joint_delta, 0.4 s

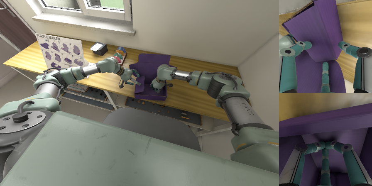R joints 72 11 -102 76 92 -75 -58, 528 1 13, 11 10 -99, -87 49 -5, 0, tips 0 -9 142, 5 3 142, -7 4 143. L joints 50 50 -67 104 93 -59 -8, 506 155 98, 26 -57 -78, -29 72 -63, 75, tips 0 45 147, 39 -25 147, -38 -22 146. Torso joints 420. Base. Head 15 59. Camera 87 19 660, 49 13 -86, 26 -97 0

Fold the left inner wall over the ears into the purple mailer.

R485495498485501509487500t500501501i498499499m504497498 L551444457466512399407498t500500500i498505500m499500500 E499500
